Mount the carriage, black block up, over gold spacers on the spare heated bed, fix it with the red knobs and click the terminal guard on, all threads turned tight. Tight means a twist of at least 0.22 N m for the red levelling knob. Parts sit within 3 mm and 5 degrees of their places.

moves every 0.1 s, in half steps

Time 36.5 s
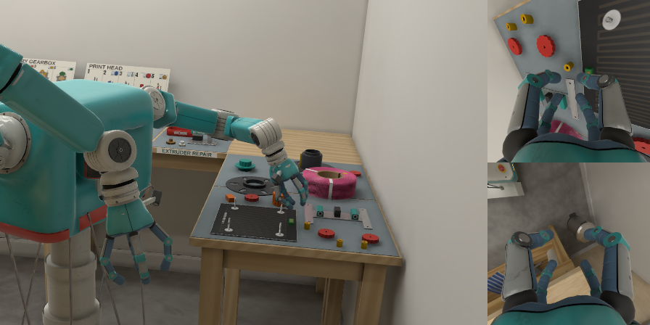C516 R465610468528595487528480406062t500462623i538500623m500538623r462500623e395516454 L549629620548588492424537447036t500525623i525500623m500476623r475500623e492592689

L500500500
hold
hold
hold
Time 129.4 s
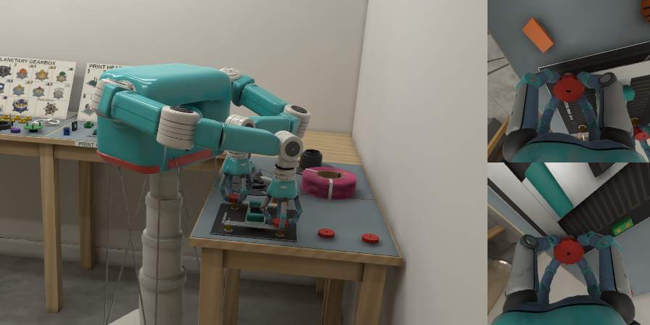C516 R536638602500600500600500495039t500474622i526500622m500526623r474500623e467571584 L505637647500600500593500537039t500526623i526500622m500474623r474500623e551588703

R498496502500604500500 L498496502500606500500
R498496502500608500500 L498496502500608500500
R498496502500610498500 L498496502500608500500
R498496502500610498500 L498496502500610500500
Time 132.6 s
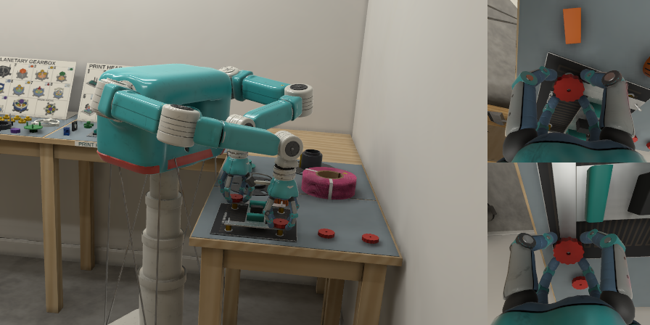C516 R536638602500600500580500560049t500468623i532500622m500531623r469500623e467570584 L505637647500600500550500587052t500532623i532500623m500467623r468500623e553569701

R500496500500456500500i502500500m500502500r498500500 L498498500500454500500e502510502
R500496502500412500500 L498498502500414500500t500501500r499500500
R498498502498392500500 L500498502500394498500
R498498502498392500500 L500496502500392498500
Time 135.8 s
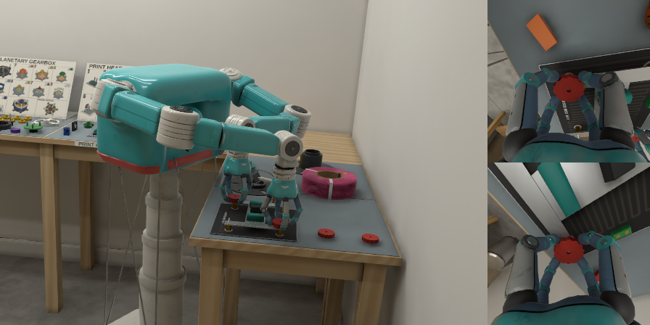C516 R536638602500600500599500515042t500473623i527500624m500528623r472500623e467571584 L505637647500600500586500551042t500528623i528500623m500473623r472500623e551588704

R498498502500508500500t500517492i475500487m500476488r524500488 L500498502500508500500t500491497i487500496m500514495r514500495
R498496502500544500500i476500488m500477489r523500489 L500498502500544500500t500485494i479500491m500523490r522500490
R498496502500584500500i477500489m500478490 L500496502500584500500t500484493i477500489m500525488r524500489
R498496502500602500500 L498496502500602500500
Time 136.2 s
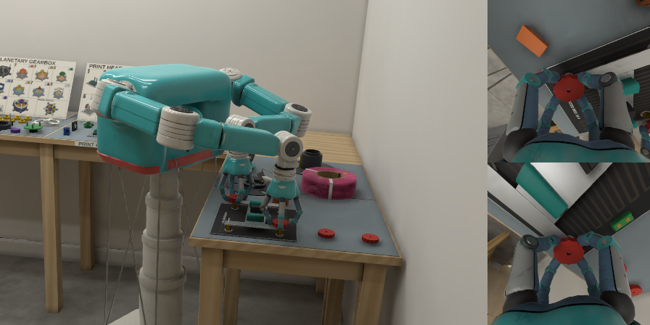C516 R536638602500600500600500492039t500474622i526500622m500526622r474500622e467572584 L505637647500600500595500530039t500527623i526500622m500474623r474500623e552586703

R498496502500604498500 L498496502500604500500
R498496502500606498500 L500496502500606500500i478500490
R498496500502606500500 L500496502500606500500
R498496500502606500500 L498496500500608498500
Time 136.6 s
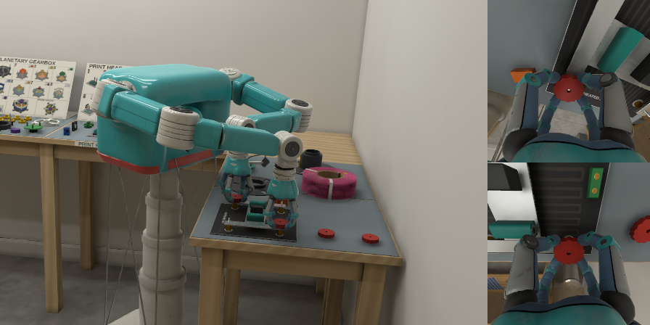C516 R536638602500600500557500418039t500474622i526500622m500526622r474500622e467572584 L505637647499600500583500445039t500526622i526500622m500474623r474500623e552582703

R498496502500606500500 L498496500500606498500
R498496502500608498500 L498496500500606500500
R498496502500606498500 L498496500500606500500
R498496502500606500500 L498496500500606500500
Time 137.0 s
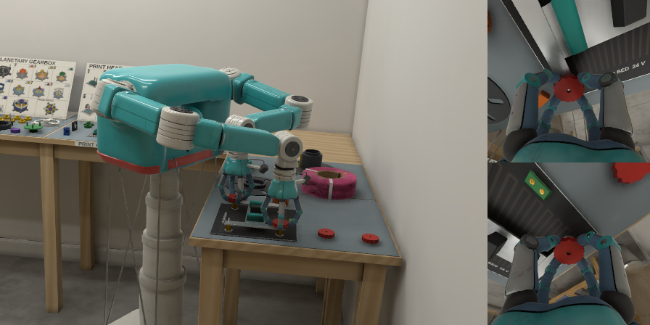C516 R536638602500600500481500402039t500474622i526500622m500526622r474500622e467572584 L505637647500600500519500402039t500526622i526500622m500474623r474500622e552579702

R498496502502606500500e504492503 L498496500500608500500
R498496502502606498500 L498496500500608500500e500496500
R498496502500606498500 L498496500500606500500
R498496502500606500500 L498496502500606500500
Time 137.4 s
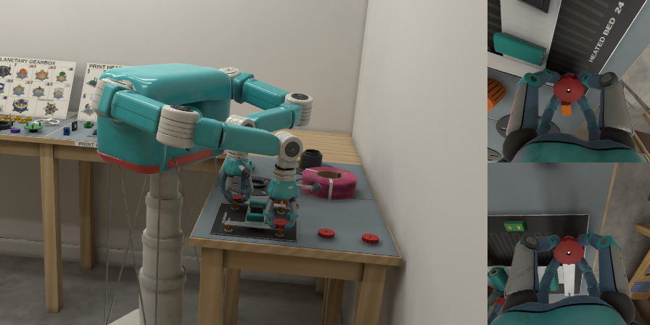C516 R536638602500600500422500437039t500474622i526500622m500526622r474500622e467571584 L505637647500600500451500413039t500526622i526500622m500474623r474500622e553577702

R498496502500606500500 L498496502500606500500
R498496502500604500500 L498496502500604500500
R498496502500604498500 L498496502500606500500
R498496502500606498500 L498496502502606500500
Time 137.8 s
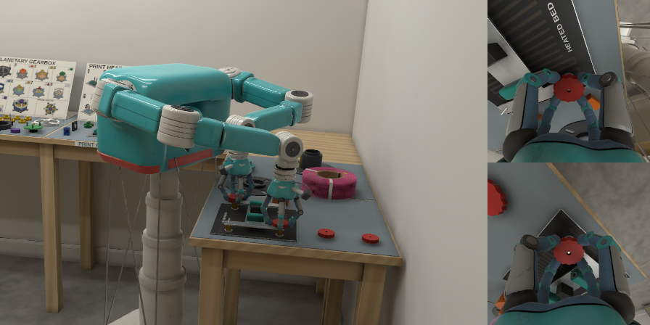C516 R536638602500600500401500512039t500474622i526500622m500526622r474500622e467571584 L505637647500600500403500475039t500526622i526500622m500474623r474500622e553575702

R498496502502606500500 L498496502502606500500
R498496502502606500500 L498496502500606500500
R498496502500606500500 L498496502500606500500
R498496502500606500500 L498496502500606500500
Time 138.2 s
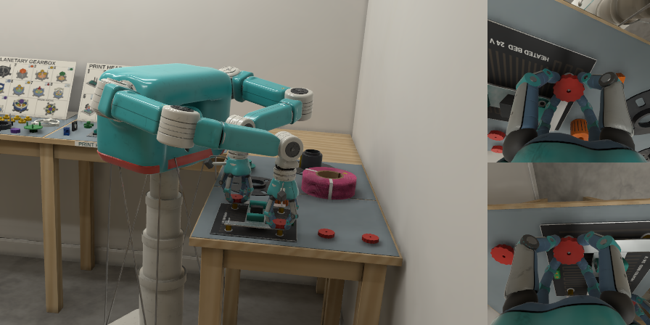C516 R536638602500600500447500585039t500474622i526500622m500526622r474500622e467571584 L505637647500600500420500560039t500526622i526500622m500474623r474500623e553572701

R498496502500604498500 L498496502500606500500
R498496502500606498500 L498496502500608500500
R498496502500606500500t500512496i482500493m500483494r517500494 L498496502502606500500t500489496i483500493m500519492r518500493
R500496502500608500500t500504498i494500498m500494498r506500498 L498496502502606500500t500496499i494500498m500507498r506500498
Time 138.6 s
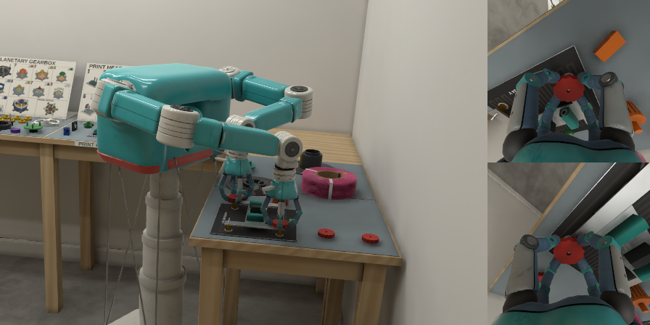C516 R536638602500600500513500599039t500474622i526500622m500526622r474500622e467571584 L505637647500600500477500597039t500526622i526500622m500474623r474500623e553571701

R500496502500600500500t500499500i501500500m500501500r499500500 L498496502500600500500t500501500i501500500m500499500r499500500
R498496502500560500500t500498500i502500500m500502500r498500500 L498496502500562500500t500502500i502500500m500498500r498500500
R498496502500522500500t500497500i503500500m500503500r497500500 L498496502500522500500t500503500i503500500m500497500r497500500
Rt500497500i503500500m500504500r497500500 Lt500504500i504500500m500497500r497500500
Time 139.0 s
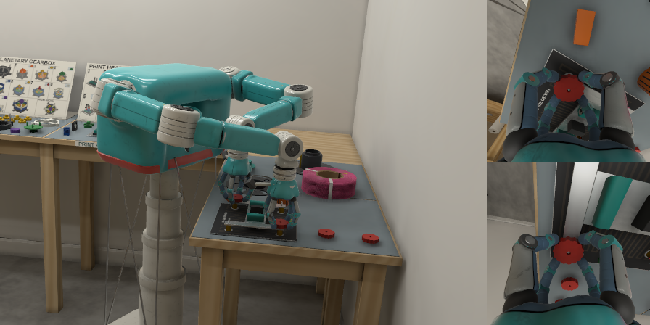C516 R536638602500600500565501576044t500471623i528500623m500529622r471500623e467570584 L505637647500600500534500594045t500529623i529500623m500471623r471500623e552570701

Ri503500500m500503500 Lt500503500i503500500m500497500r497500500
Rt500498500i503500500r498500500 Lm500496500r497500500
R500498502500492500500t500498500i503500500m500502500r498500500 L500498500500492500500t500501500i502500500
R500498502500456500500t500498500r498500500 L500498502500456500500t500501500r498500500
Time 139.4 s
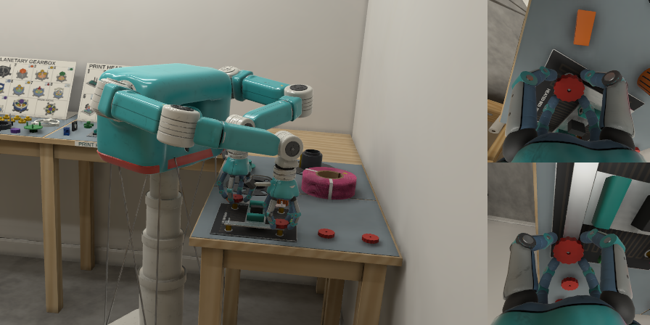C516 R536638602500600500564501577050t500468623i532500623m500532622r468500623e467570584 L505637647500600500532500595051t500532623i532500623m500467623r468500623e552570701

R498496502500416500500 L498498502500416500500
R498496500500398500500 L498498502500398500500t500501500
R498498500500394500500m500501500r499500500 L498498500498394500500
R498498502498394500500t500499500 L500496500498394498500
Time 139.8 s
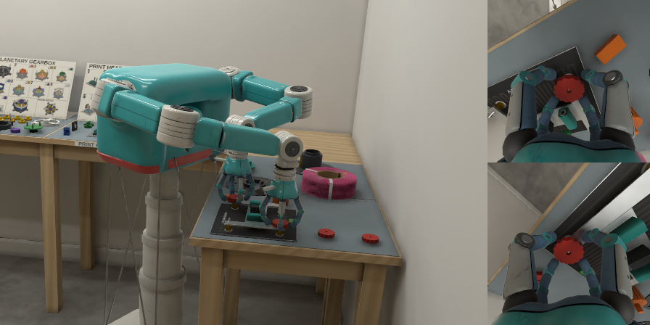C516 R536638602500600500499500600053t500467623i533500623m500533622r467500623e467571584 L505637647500600500463500593053t500533623i533500623m500467623r467500623e553571701

R500496502498394500500 L500496502500394498500
R500496500500394500500 L498498502500394500500e500518502
R498496502500394500500 L498498502500394500500
R498498502498396500500 L500498502500394500500i501500500
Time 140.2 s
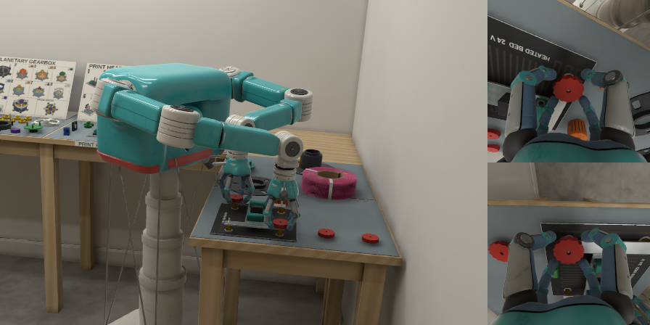C516 R536638602500600500428500569054t500466623i533500623m500534622r466500623e467571584 L505637647500600500408500538053t500533623i533500623m500467623r467500623e552574701

R498498500498394500500 L500498500498394500500
R500496502500394500500 L498498500498394500500
R500496502500396500500 L498496502500396500500
R498498502498394500500 L498496502500396500500
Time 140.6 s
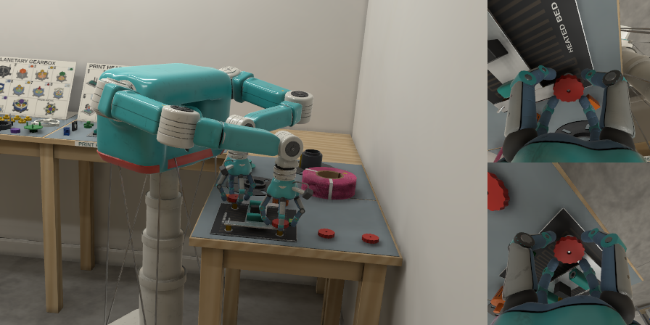C516 R536638602500600500400500506054t500466623i533500623m500534622r466500623e467571584 L505637647500600500405500470053t500533623i534500623m500467623r467500623e553575702

R498498502498394500500 L500498502500394498500
R498496500500394500500 L500498502500394498500
R498496500500396500500 L498498502498394500500
R498496500498394500500 L498498500498394500500
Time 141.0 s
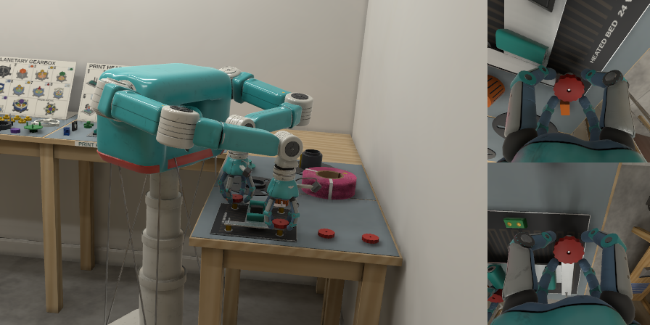C516 R536638602500600500432500426054t500466623i533500623m500534622r466500623e467571584 L505637647500600500464500407053t500533623i534500623m500467623r467500623e553578702

R500496502498394500500 L498496500500394500500
R500496502500396500500 L498496502500394500500
R500498502500394500500 L498498502500394500500
R498498502498394500500 L500498502500396498500
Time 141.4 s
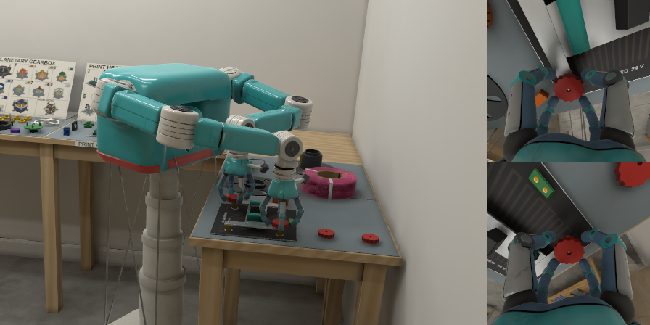C516 R536638602500600500506500400054t500466623i533500623m500534622r466500623e467571584 L505637647500600500542500409053t500533623i534500623m500467623r467500623e552580703

R498496502498394500500 L500498500500394498500
R498496500498396502500 L498498502500394500500
R500496500500396502500 L498498502500394500500
R500498502500394500500 L498496502498394500500
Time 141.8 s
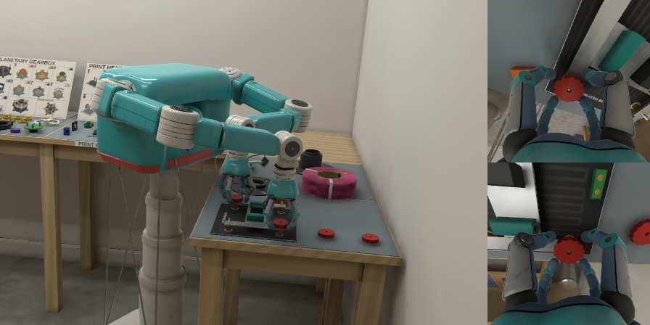C516 R536638602500600500575500434054t500466623i533500623m500534622r466500623e467571584 L505637647500600500594500467053t500533623i534500623m500467623r467500623e552583703

R498498502500394500500t500503500i496500500m500497500r503500500 L498498500498394498500t500497500i497500500m500505500r504500500
R498498502498394500500t500504500m500491500r504500500 L500498502500394500500t500496500i496500500r505500500
R500496502498400500500i496500500m500496500r504500500 L500496500500402500500t500496500m500505500r505500500
R500496502500436500500t500504500i496500500m500496500r504500500 L500498502500438500500t500496500i496500500m500505500r505500500
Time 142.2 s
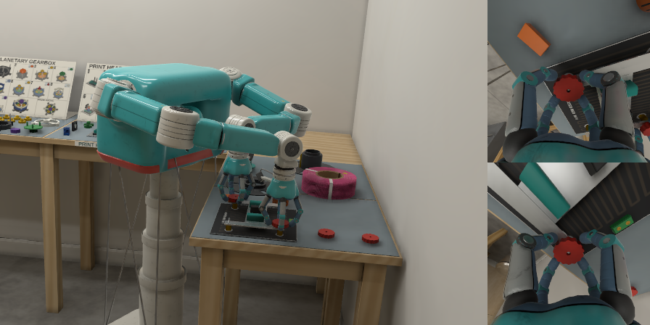C516 R536638602500600500600500506046t500470623i530500623m500529623r470500623e467571584 L505637647500600500591500542046t500530623i531500623m500471623r471500623e551587704

R498496500500478500500t500504500i496500500m500501500r504500500 L498498502500478500500t500496500i496500500m500502500r505500500
Ri496500500r504500500 Lt500498501i496500501m500500499r500500499
Ri496500499m500495499r504500499 Lt500499500i501500500m500502499r501500499
R500498502500508500500t500508497i486500495m500485496r513500495 L498498502500508500500t500494497i492500497m500512496r511500496
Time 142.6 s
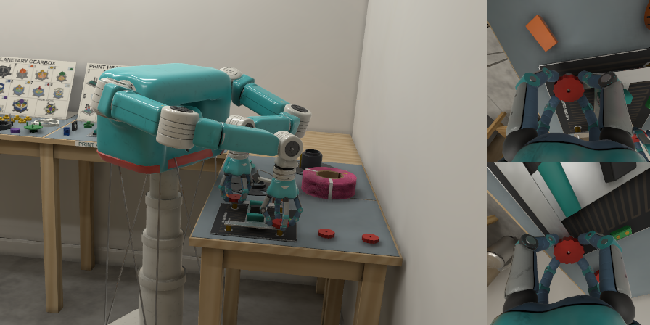C516 R536638602500600500599500516044t500472623i528500623m500529623r472500623e467571584 L505637647500600500586500551044t500528624i528500623m500471623r471500623e551587704

R500498502500544500500t500515494i477500490m500477491r522500490 L498498500500542500500t500487494i482500492m500521492r521500492
R498498502500582500500t500516493i476500489m500477490r524500489 L498496500500582500500t500483492i476500489m500527488r526500488
R498496502500598500500r523500490 L498496502500600500500m500525489r525500489
R498496502502602500500 L498496502500602500500i478500490
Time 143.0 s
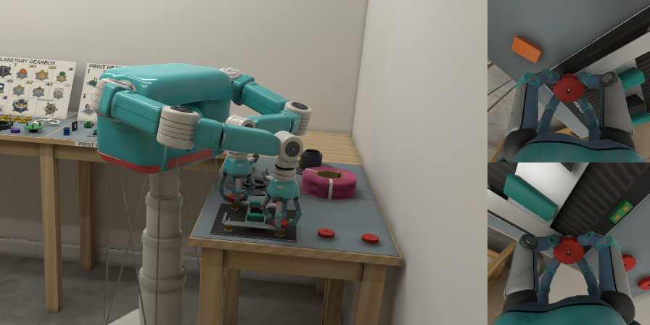C516 R536638602500600500594500466040t500473622i526500623m500526622r473500622e467571584 L505637647500600500600500502040t500527622i526500622m500474623r474500622e552585703

R498496502502602498500 L498496502500602500500
R498496502500602498500 L498496502500602500500
R498496502500604500500 L498496502500604500500
R498496502500604500500 L498496502500604500500
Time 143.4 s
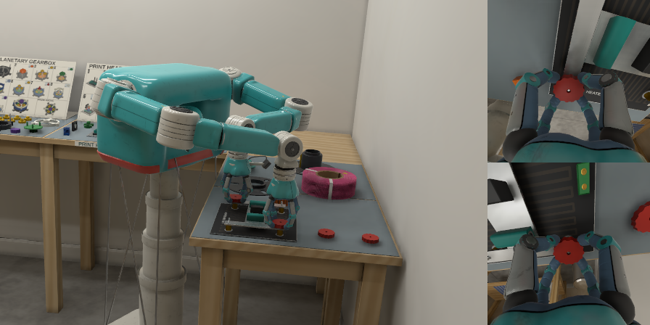C516 R536638602500600500543500410040t500473622i526500623m500526622r473500622e467571584 L505637647500600500573500432039t500526622i527500622m500474623r474500622e552581703

R498496502502602500500 L498496502500604500500
R498496502502604500500 L498496502500604500500
R498496502500604500500 L498496502500604500500e500494498
R498496502500602498500 L498496502500602500500
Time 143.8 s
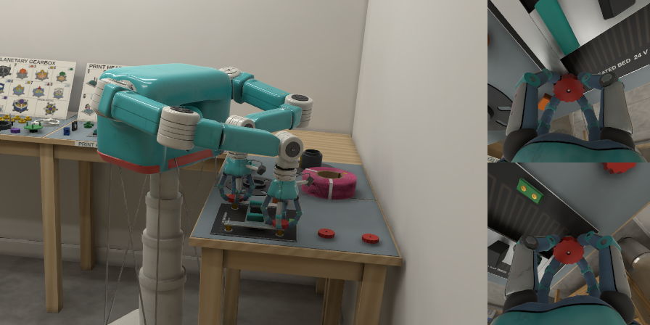C516 R536638602500600500468500405040t500473622i526500623m500526622r473500622e467572584 L505638647500600500504500400039t500526622i527500622m500474623r474500622e553578702

R498496502500602498500 L498496502500602500500
R498496502502604500500e500494500 L498496502500604500500
R498496502502604500500 L498496502500604500500
R498496502500602498500 L498496502500604500500
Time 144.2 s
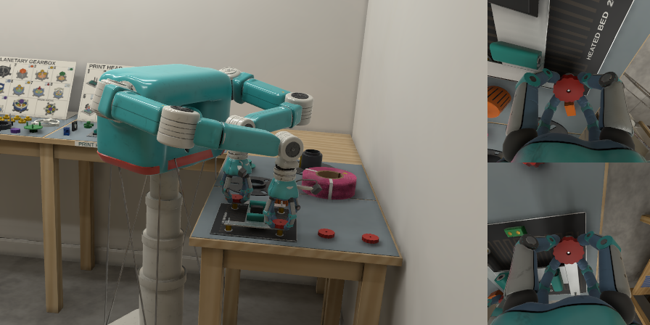C516 R536638602499600500411500454039t500473622i526500623m500526622r473500622e467571584 L505638647500600500434500425039t500526622i527500622m500474623r474500622e553576702

R498496502500602498500 L498496502500604500500
R498496502500604500500 L498496502500604500500
R498496502500604500500 L498496502500602500500
R498496502500604500500 L498496502500604500500
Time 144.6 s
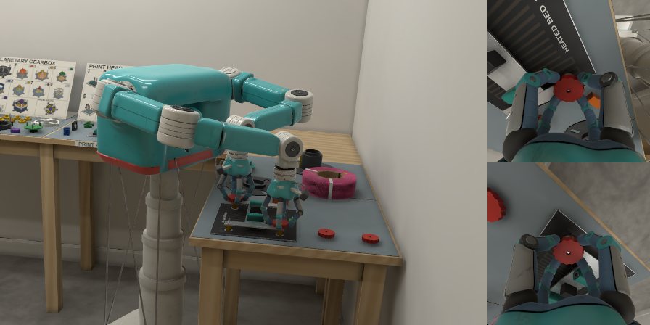C516 R536638602500600500404500529040t500473622i526500623m500526622r473500622e467571584 L505638647500600500400500493039t500526622i527500622m500474623r474500622e553574701

R498496502500604498500i477499489r522499491 L498496502500606500500
R500496502500604498500i477499489r522499490 L498496502502604500500
R500496502500604498500i477499489r522499490 L498496502502604500500
R500496502500604500500i477499489r522498490 L498496502500604500500
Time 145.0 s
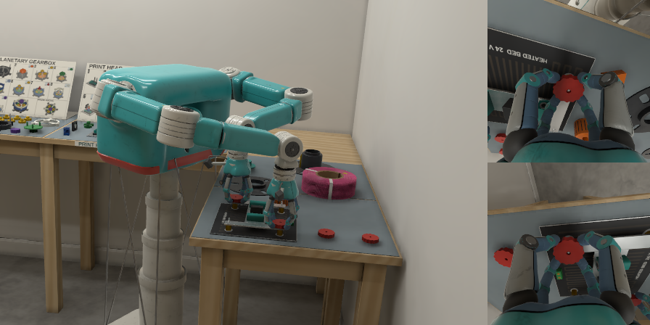C516 R536638602500600500452500588040t500473622i526500623m500526622r473500622e467571584 L505638647500600500424500565039t500526622i526500622m500474623r474500622e553572701

R500496502502604500500i477498489r522498490 L498496502500604500500
R500496502500604498500i477498489r522498490 L498496500500604500500
R498496502500606498500i477498489r522498490 L498496500500606500500
R500496502500598500500i477498489r522498490 L498496502500598500500
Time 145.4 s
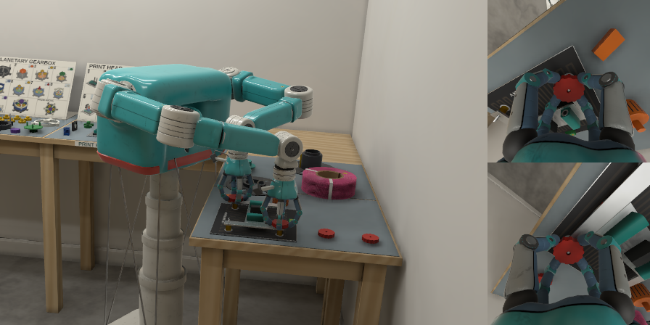C516 R536638602500600500526500597040t500473622i526500623m500526622r473500622e467571584 L506638647500600500490500600039t500526622i526500622m500474623r474500622e553571701

R500496502500562500500i477498489r522498491 L498496502500564500500
R500496502500524498500i477498489m500479491r523498490
Ri477498489r522498490
Ri477498489r522498490 L496496499500504500500
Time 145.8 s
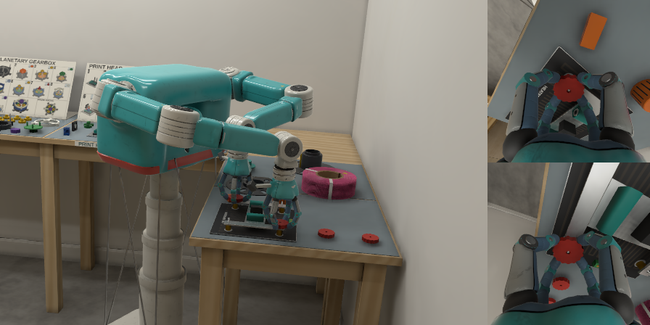C516 R536638602500600500551500586039t500473622i526500622m500526622r473500622e467571584 L506638647500600500517500599039t500526622i526500622m500474623r474500622e553570701

Ri477498489r522498490
Ri477497489r522497490
Rt500512496i482498493m500485494r517498494 Lt500488496i483500494m499518493r518500493
Rt500504499i494499498m500495498r506499498 Lt500496499i494500498m500506498r506500498
Rt500499500i501500500m500501500r499500500 Lt500501500i501500500m500499500r499500500
Rt500498500i502500500m500502500r498500500 Lt500502500i502500500m500498500r498500500
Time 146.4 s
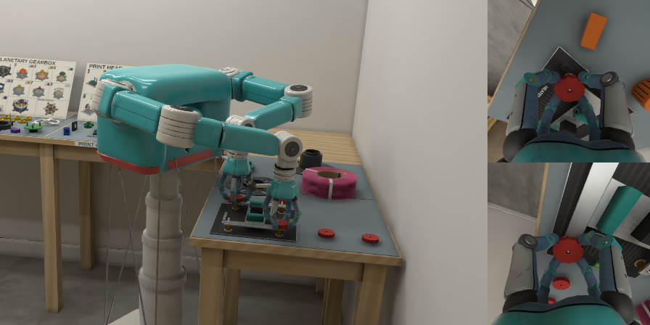C516 R536638602500600500551500586043t500471623i528500623m500527622r472500623e467571584 L505637647500600500518500598042t500528623i527500622m500473623r471500623e552570701

Rt500497500i503500500m500503500r497500500 Lt500503500i503500500m500497500r498500500
Rt500496500i503500500m500504500r496500500 Lt500503500i504500500m500496500r497500500
Rt500496500i505500500m500506500r496500500 Lt500505500i505500501m500494500r495500500
R498498500r496500500 Lt500503500i505500501
